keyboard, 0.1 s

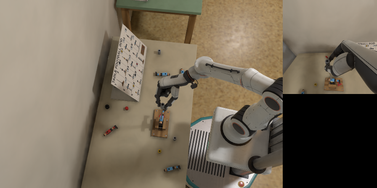R 56 1374 473, -24 77 -59, -93 0 37, 4, tips 22 47 176, 23 82 178, 9 64 89, -15 61 79, -31 60 72. Base. Camera 1759, -4 93 36, 100 4 0

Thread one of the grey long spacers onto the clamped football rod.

> f7 x4
